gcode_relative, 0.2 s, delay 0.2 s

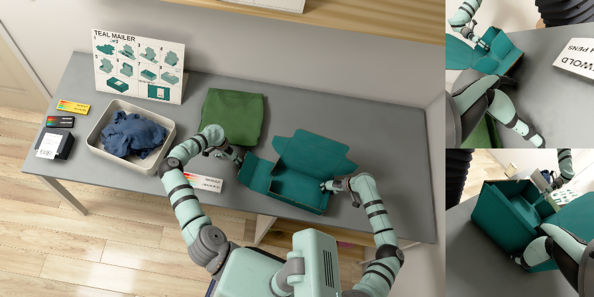R 546 -123 21, -1 -1 -100, -4 100 0, 5, tips 13 32 103, 18 49 105, 4 49 104. L 508 330 13, 0 10 -99, -3 99 10, 81, tips 13 20 98, 18 -98 99, 3 -97 101. Base. Camera -124 168 1496, 41 13 -90, 39 -92 5

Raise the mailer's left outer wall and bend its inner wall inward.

T1 G91 G1 X0.0 Y0.0 Z0.0 A0.0 B0.0 C0.0 S0.0
T1 M100 (thumb) 0.0 3.3 -0.9
T1 M100 (index) -0.3 -2.6 -0.5
T1 M100 (middle) -0.1 -1.5 -0.3
T2 G91 G1 X1.5 Y-35.9 Z18.1 A-3.2 B0.2 C0.0 S80.6
T2 M100 (thumb) 0.0 -5.4 2.8
T2 M100 (index) 0.0 3.6 0.3
T2 M100 (middle) 0.0 0.2 0.0
